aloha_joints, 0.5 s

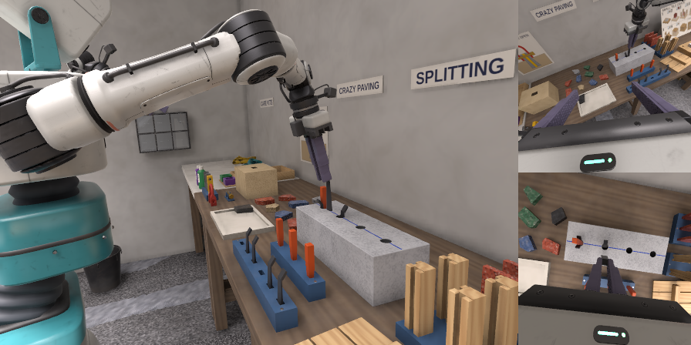R joints 110 20 -111 65 -79 78 58, 634 -166 230, 24 -6 -97, -27 -96 0, 13. L joints 29 79 33 138 -70 89 22, 348 256 433, 69 -42 -59, -55 -83 -5, 128. Torso joints 372. Base. Camera 71 -738 399, 53 83 -19, 83 -55 -7
[0.510, 1.371, 0.581, 2.415, -1.226, 1.549, 0.392, 1.00, 1.925, 0.356, -1.940, 1.141, -1.384, 1.357, 1.010, 0.10, 0.372, 0.000, 0.000, 0.000]

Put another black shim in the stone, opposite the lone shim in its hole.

[0.510, 1.369, 0.582, 2.414, -1.226, 1.549, 0.390, 1.00, 1.900, 0.322, -1.938, 1.058, -1.384, 1.358, 0.977, 0.06, 0.372, 0.000, 0.000, 0.000]
